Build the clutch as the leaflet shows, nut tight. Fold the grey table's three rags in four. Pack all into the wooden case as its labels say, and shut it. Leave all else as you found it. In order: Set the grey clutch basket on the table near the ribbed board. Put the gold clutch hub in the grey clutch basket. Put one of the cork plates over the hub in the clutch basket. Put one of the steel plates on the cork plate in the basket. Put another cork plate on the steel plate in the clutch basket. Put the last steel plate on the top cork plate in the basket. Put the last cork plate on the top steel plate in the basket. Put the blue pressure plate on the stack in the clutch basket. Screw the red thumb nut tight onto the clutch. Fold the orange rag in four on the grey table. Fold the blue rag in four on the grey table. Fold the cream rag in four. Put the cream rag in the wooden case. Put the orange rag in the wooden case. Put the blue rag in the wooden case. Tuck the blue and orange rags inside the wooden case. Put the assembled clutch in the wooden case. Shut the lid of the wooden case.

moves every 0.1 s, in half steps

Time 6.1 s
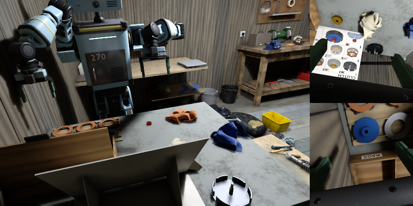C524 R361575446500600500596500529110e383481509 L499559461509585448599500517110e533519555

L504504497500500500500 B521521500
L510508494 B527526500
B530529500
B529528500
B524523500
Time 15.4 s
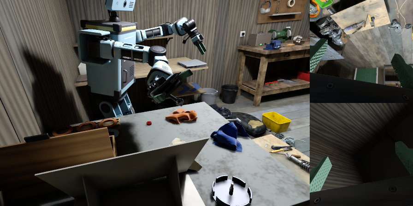C524 R514543386531452418572455553110e499548506 L587559590549585481536500593110e524521668

R526430560449444481500e471590477
R533442552454450493500e464586469
R538454534462464507500e462576461
R543466517468478517500e459566457
R548478504474490522500e459558455
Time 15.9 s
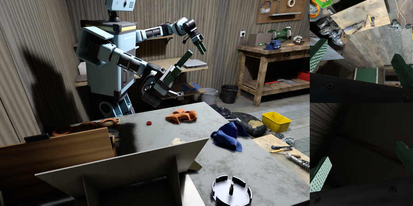C524 R523529397555428458542481589110e491569498 L587559590549585481536500593110e524521668

R552484497477500526500e455550453
R560494494477504529500e455544453
R566502500477506530500e455538453
R572512510473506533500e455534453
R573512521467504535500e455526453
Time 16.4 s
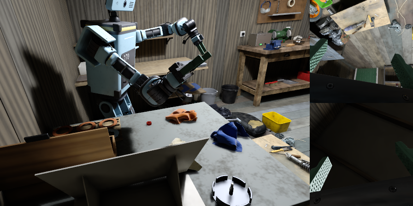C524 R540528398573438472545513588110e479580485 L587560590549585481536500593110e524521668

R571510532461502538500e459516450
R569508545452500538500e462508449
R567504557443496537500e463498446
R560504565437492536500e469488444
R555508571430490537500e472480443
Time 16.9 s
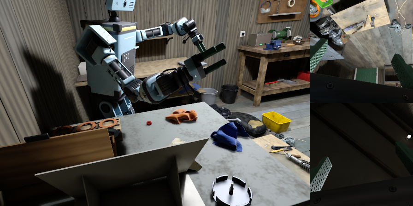C524 R559530410591459498530564570110e469581471 L587559590549585481536500593110e524521668

R545518572428488536500e473476444
R535528569428484536500e474472447
R528540565428482536500e476468448
R519550556434482537500e479466455
R515558547440482538500e482464458
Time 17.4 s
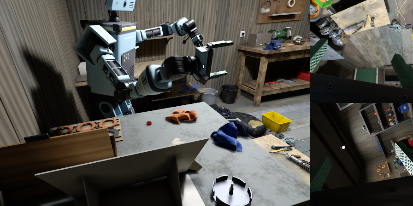C524 R568540428597501526495598517110e462574458 L587559590549585481536500593110e524521668

R508562539448484537500e485464465
R504568530454488539500e489468471
R501562523459492537500e493468476
R500562516464494537500e498468478
R499558511468498537500e501470482
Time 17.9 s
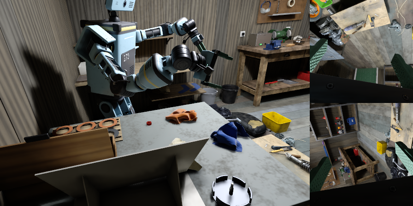C524 R569556435587541527464591478110e459565450 L587559590549585481536500593110e524521668

R495554504471504537500e501470485
R492548498471506532500e500472487
R491542491473508529500e501472489
R488544484474510527500e501476489
R485538481475512525500e501476489
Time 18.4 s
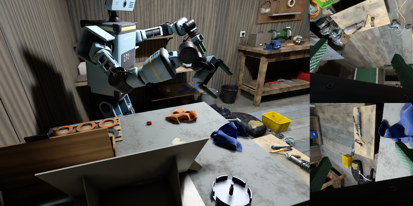C524 R567570434569572506436564458110e460558447 L587559590549585481536500593110e524521668

R479536475475512525500e499478490
R480530471474514522500e499478490
R477528467473514520500e498478492
R477524467476514519500e498482492
R475518466477512517500e498482492
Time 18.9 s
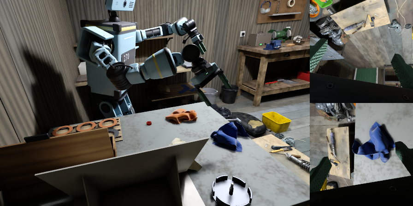C524 R562578427553583482421541455110e459552444 L587559590549585481536500593110e524521668

R474522465477512517500e495484493
R476512464477514513500e495482493
R474512463478514511500e494486494
R474514465480512512500e494488494
R477504467481510510500e494486494
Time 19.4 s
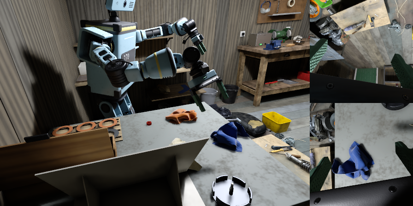C524 R555582417539583459411521459110e458548443 L587560590549585481536500593110e524521668

R476508469482510508500e496490495
R478504470483510507500e494490494
R479502472485508507500e496490495
R479504475485508506500e496492495
R483500477486508504500e496492495
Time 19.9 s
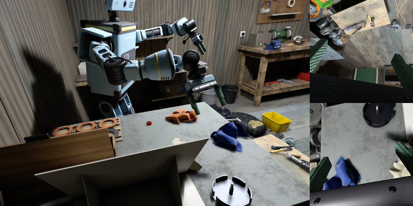C524 R548584409528577442407507465110e456546441 L587560590549585481536500593110e524521668

R484500480488506505500e497494496
R485500482491506504500e497496496
R488498484492504502500e496494498
R490500485492504502500e498496499
R492500489495504502500e498496499
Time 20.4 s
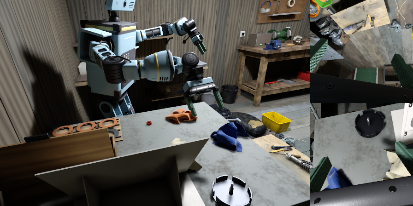C524 R545583404523572434405502469110e455544440 L587559590550585481536500593110e524521668

R494504494496502503500
R497498496
hold
hold
hold
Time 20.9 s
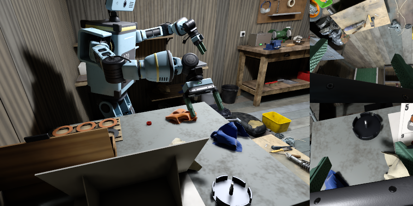C524 R544583403521571433405500470110e455544440 L587559590549585481536500593110e524521668

R500498500 L500504500
R500496500498500499500 L500510500e504514500
Re499506493 L500518500501500503500e509524500
R500498500e501512489 L500526500e514532503
Re500514487 L503524499e515536506
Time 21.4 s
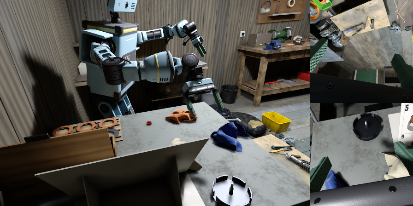C524 R544583403521571432405500470110e455545439 L587564590548586481536500593110e526526668

Re501520485 L500528500e517544507
Re501524485 L500528500e518546505
Re503528486 L500532500e518550505
Re503530486 L500534500500500500500e518554505
Re505534487 L500536500e518558505
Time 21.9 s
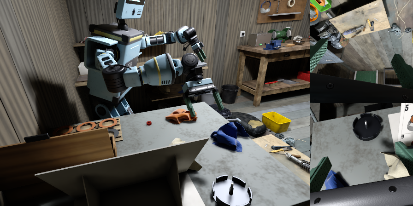C524 R544583403522571432405500470110e456552435 L587574590548586482536500593110e530539669

Re507536488 L500538500e517560502
R498496499e508536490 L500536500e515558501
Re508534493 L498540499e512558502
Re510532494 L500540500e511554501
R500500500e510532494 L500538500e511554501
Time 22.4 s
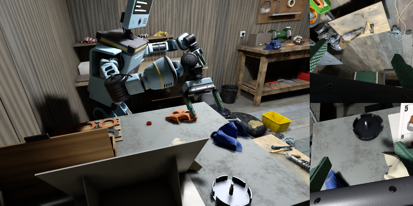C524 R544583403522570432405500470110e458562433 L587584590548586481536500593110e534555670

R500502500e511536497 L500538500e509554500
Re511532497 L500534500499500497500e506550501
Re510528499 L500532500e506546501
R498502499e510526499 L500532500e507544499
Re510524499 L500526500e506538497
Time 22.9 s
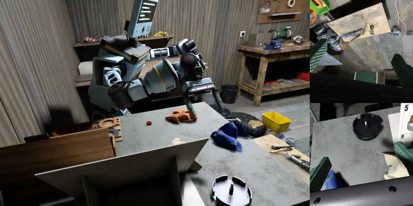C524 R544583403522571433405500470110e460570432 L587594590549585481536500593110e536568670

Re509520500 L500522500e505534498
R501502498e507514499 L500518500e503526499
Re504508500 L500514500e503518499
R500504500 Le502514496
hold
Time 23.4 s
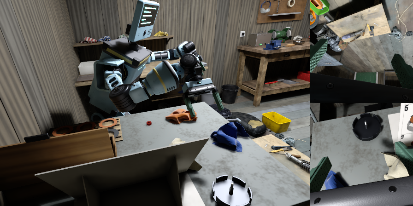C524 R544583403522570432405500470110e461573432 L587597590549585481536500593110e537574670

hold
hold
hold
R500504496500500500460
R506522472499500502460
R511544447497500501460
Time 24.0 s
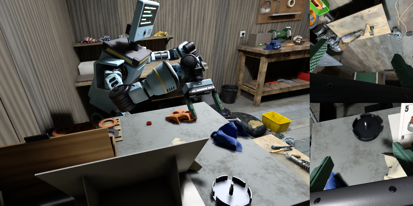C524 R544585401521570432405500470094e461574432 L587597590549585481536500593110e537574670

R514556432496502498460
R512556432495500497464
R511554433494500499500
R512554432
R514554432496500498500
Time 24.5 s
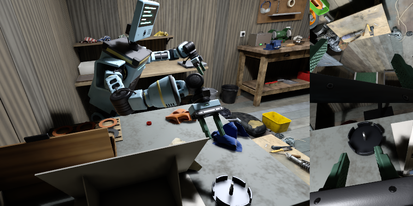C524 R547599383521568430404499471044e461578432 L587597590549585481536500593110e537575670

R514554432495500497500
R513554434495500497500
R511548438495500497500
R507532463
R503512486
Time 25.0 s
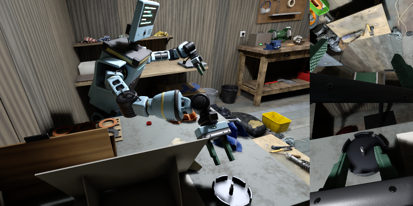C524 R550612367522565427404500471044e466582435 L587597590549585481536500593110e537575670

L500500500
hold
R501502498500500500489
R506516489497498501500
R510530482
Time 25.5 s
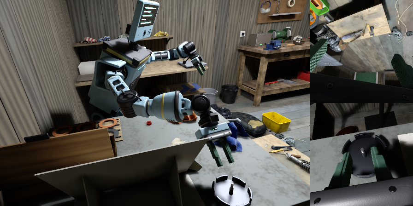C524 R551613366523564427405500470033e467582435 L587597590549585481536500593110e537574669

R510538478496500498500
R512540477496500498500
R511538476496500498500
R510536478
R507530483498500499500
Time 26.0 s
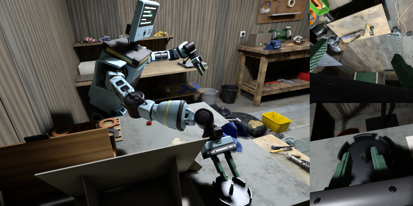C524 R553623359523562425405500470033e474586439 L587597590549585481536500593110e537575669

R506524489
R502522492
R502522492
R505522491
R505518491
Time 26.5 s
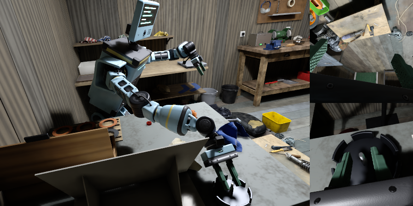C524 R554629357524562425405500470033e479587443 L587597590549585481536500593110e537575669

R502510496
R499504497
hold
hold
R500500500500500500467
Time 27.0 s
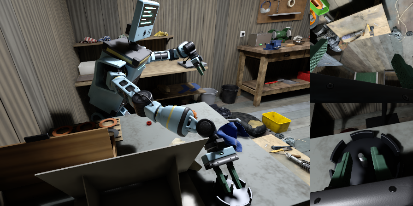C524 R554631356524562425405500470033e481587444 L587597590549585481536500593110e537575669

hold
hold
hold
hold
hold
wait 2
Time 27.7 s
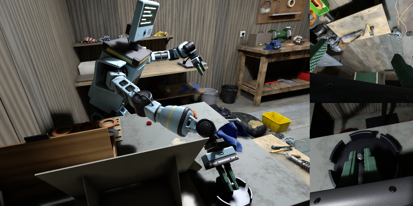C524 R554631356524562425405500470011e481587444 L587597590549585481536500593110e537575669

R500492504
R499484506
R499476506
R498468508
R498458517
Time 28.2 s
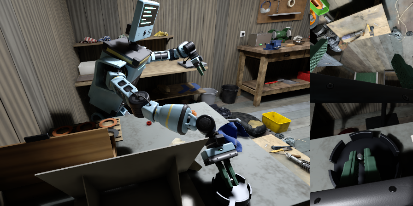C524 R554628357523562425405500470011e478586441 L587597590549585481536500593110e537575669

R498452524
R498452529e471484477
R500452530e476482482
R500452530e478482486
R501452528
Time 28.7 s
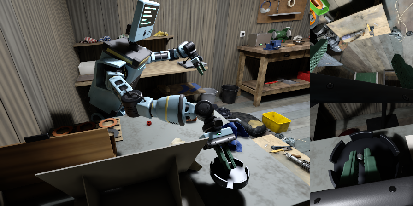C524 R554615365523562425405500470011e471583437 L587597590549585481536500593110e537575669

R499470518
hold
hold
hold
R496482525497494501500
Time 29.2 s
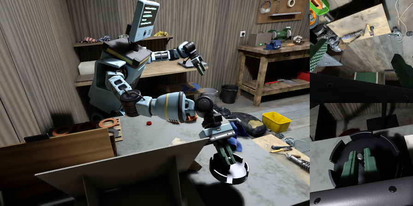C524 R554613367524562425405500470011e470582436 L587597590549585481536500593110e537575669

R493472551497490501500
R492466561498488499500
R492468561499488497500
R491468559498488499500
R491468559500488500500
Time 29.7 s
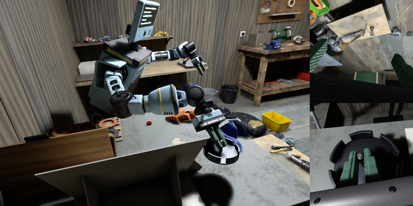C524 R552606382532561428409499459011e459580432 L587597590549585481536500593110e537575669

R492468560500488500500
R489470562498488499500
R479480564498488499500
R469488565498486499500
R464494567500484500500
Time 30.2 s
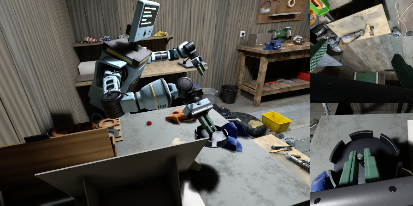C524 R547601399541561432414500448011e450579429 L587597590549585481536500593110e537575669

R463496568500484500500
R464496567500486500500
R465496568500486500500
R465496568498486499500
R463496568498486499500
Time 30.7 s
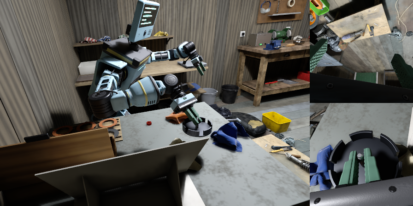C524 R538601417549561438422499437011e439576427 L587597590549585481536500593110e537575669

R461496568500486500500
R464494567500486500500
R464494567500484500500
R464496567499484497500
R463498568499486497500
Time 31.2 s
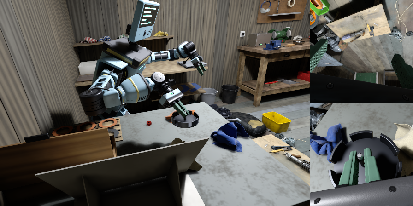C524 R528601435558561446432500427011e430573427 L587597590549585481536500593110e537575669

R466496563500488500500
R478494540500492500500
R492496514
hold
hold
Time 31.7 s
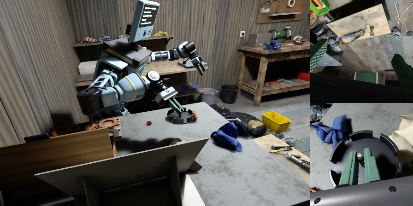C524 R524601442560561449435500424011e428572427 L587597590549585481536500593110e537575669

B500500499
B500504495
B501511487
B502520478
B503526471
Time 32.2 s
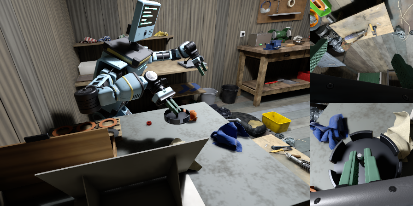C524 R521602442558561447432500426011e424573431 L588597588548585480539500592110e542575670

B503530466
B503532463
B503531464
B503528468
B503523473
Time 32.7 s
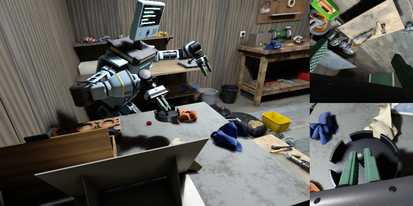C524 R508601448550561439423500436011e411572449 L595597583545585473551500586110e559575670

B502516481
B501508490
B502505492
B506508482
B513515464
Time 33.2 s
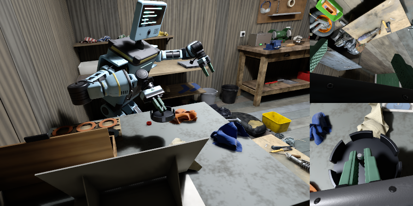C524 R503601448547561437420500440011e406573455 L597597579544585471555500583110e567575667

B519522449
B523526439
B525527435
B524526437
B520522447
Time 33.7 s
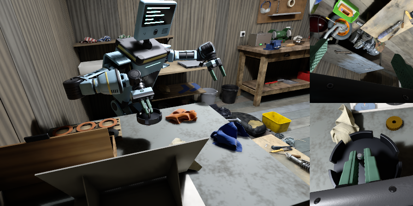C524 R485601444531561427408500461011e392572472 L607597549535585462573500568110e595575644

B514517461
B507510478
B506504489
B516504483
B530509467
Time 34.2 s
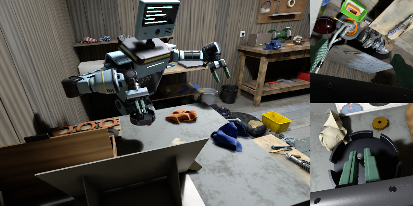C524 R477601442525561425405500469011e388573479 L608596535532585458579500561110e607575631

L507506495500500500500 B542513454
B545515451
R502496501 B539513458
B525508473
hold
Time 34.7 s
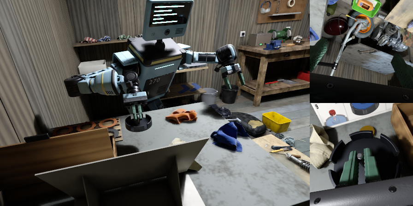C524 R473602431513561422402500483011e389573482 L616598506526585455587500549110e627575600

hold
hold
hold
hold
hold
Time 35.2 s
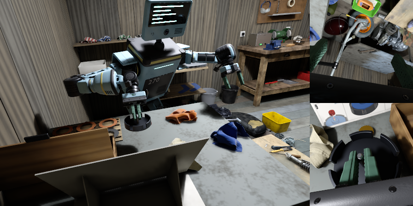C524 R473601432514561422402500482011e388573482 L615597507526585454587500550110e627575600

hold
hold
hold
R504514514500488500500
R507532524500476500500
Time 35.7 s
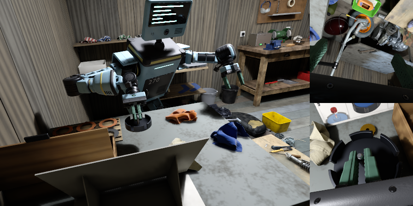C524 R473604433518561423403500477011e387572483 L615597507526585454587500550110e627575600

R506542531500470500500
R506540531500470500500
R506538531499470502500
R506540531500470500500
R503546524500478500500
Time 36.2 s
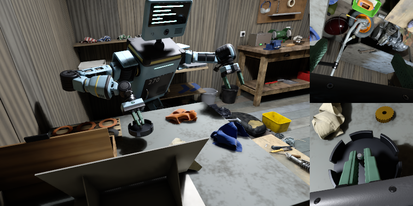C524 R475616441539561431413500451011e380567491 L615597507526585454587500550110e627575600

R499552518500488500500
R500556513500494500500
R500550512500494500500
R500530509
hold
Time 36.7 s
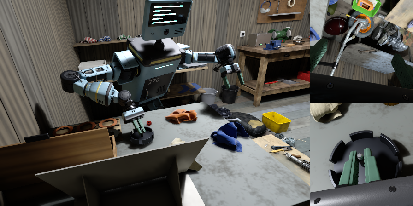C524 R475628443542562433416500446011e380568491 L615597507526585454587500550110e627575600

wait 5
R500494500
hold
hold
hold
R501498503
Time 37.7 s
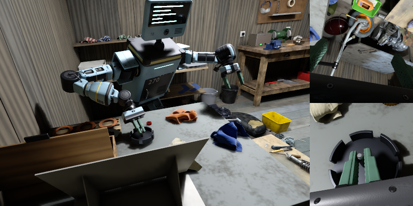C524 R475628443542562433415500447011e380568491 L615597507526585454587500550110e627575600

R501502503
R499504502
R499504502
R499504502e498512504 Le498500499
R499504502e496514503
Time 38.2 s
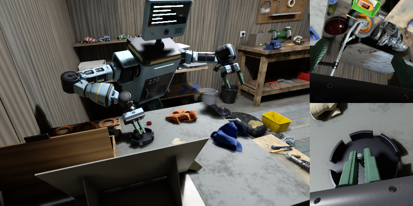C524 R475629443542562433415500447011e380569491 L615597507526585454587500550110e627575600

R500500500e495518504 Le498502499
R499502502e498516508
R500498500e496516507 Le500502500
R499502502e496518507 Le499502502
R499502502e494518511
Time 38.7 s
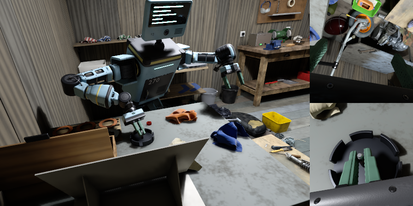C524 R475631443542562433415500447011e379574492 L615597507526585454587500550110e627575600

R497504501e495522509 Le499502502
R499496502e498500499 L500500500
Re503488495
L500500500
hold
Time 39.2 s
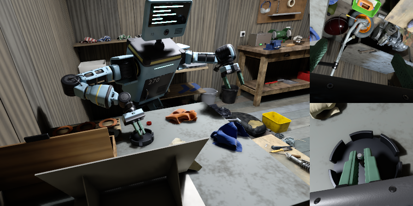C524 R475631444542562433415500447011e379574493 L615597507526585454587500550110e627576599

hold
hold
R502498501
R503502499500500500522
hold
hold
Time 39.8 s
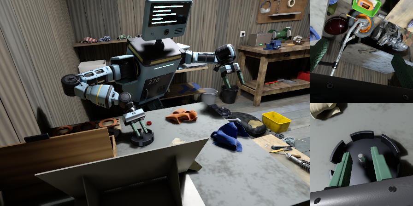C524 R475631443542562433415500447033e380574492 L615597507526585454587500550110e627576600

hold
hold
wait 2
R498478499504500505511
R497456501510500508500
R498446504514498508500
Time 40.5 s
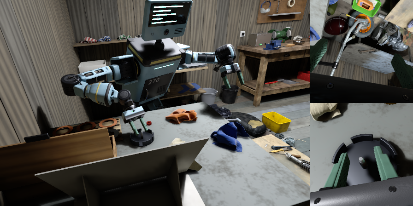C524 R475626443540565436415500447044e379574493 L615597507526585454587500550110e627576600

R499450502513496509540
R499466497510488515540
R503482495508478518529
R503490495507472520500
R501490494507470520500
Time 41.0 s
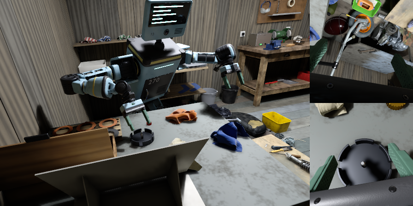C524 R475619443539575447423495437087e380572492 L615597507526585454587500550110e627576600

R501490494507468520500
R503490495506470519500
R501490494506470519500
R501490494507470520500
R500490496507470520500
